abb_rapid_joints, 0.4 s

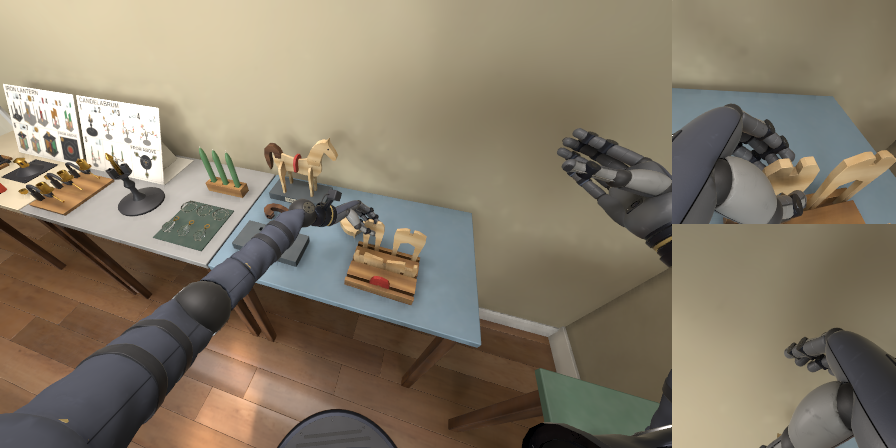R joints -11 31 52 140 72 -53 89, 422 -375 492, 69 71 15, 73 -68 -9, 96, tips 15 -12 123, 21 106 124, 4 106 125, -13 107 122, -28 104 102. L joints 49 -1 -50 46 89 -42 3, 615 -156 133, -34 -75 -57, -91 41 0, 28, tips 15 -25 125, 21 -68 126, 4 -68 125, -12 -69 122, -28 -71 109. Torso joints 760. Base. Camera 129 -7 691, 67 -6 -74, -8 -100 0
T_ROB_R: MoveAbsJ [-10.9,30.8,52.1,139.6,71.8,-52.7,89.3], vmax, fine, tool0;
T_ROB_R: g_MoveTo 96.0;
T_ROB_R: Set_thumb [14.9,-12.0,123.1];
T_ROB_R: Set_index [21.1,105.6,124.2];
T_ROB_R: Set_middle [3.9,106.3,125.3];
T_ROB_R: Set_ring [-12.5,106.7,121.6];
T_ROB_R: Set_little [-28.2,104.3,102.2];
T_ROB_L: MoveAbsJ [49.5,-0.8,-50.1,46.5,89.2,-41.6,2.9], vmax, fine, tool0;
T_ROB_L: g_MoveTo 27.9;
T_ROB_L: Set_thumb [15.1,-25.4,124.5];
T_ROB_L: Set_index [21.0,-68.3,125.5];
T_ROB_L: Set_middle [4.1,-68.2,125.4];
T_ROB_L: Set_ring [-12.4,-68.8,121.7];
T_ROB_L: Set_little [-27.6,-71.2,109.4];
Set_torso [760.4];
Set_base [0.0,0.0,0.0];

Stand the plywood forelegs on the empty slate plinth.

T_ROB_R: MoveAbsJ [-10.9,30.8,52.1,139.6,71.9,-52.7,89.2], vmax, fine, tool0;
T_ROB_L: MoveAbsJ [49.5,-1.0,-50.1,46.2,89.1,-41.4,2.8], vmax, fine, tool0;
T_ROB_L: g_MoveTo 27.8;
T_ROB_L: Set_thumb [15.2,-25.3,124.6];
T_ROB_L: Set_index [20.9,-67.7,125.7];
T_ROB_L: Set_middle [4.1,-68.1,125.4];
T_ROB_L: Set_ring [-12.5,-68.8,121.7];
T_ROB_L: Set_little [-27.5,-71.0,109.4];
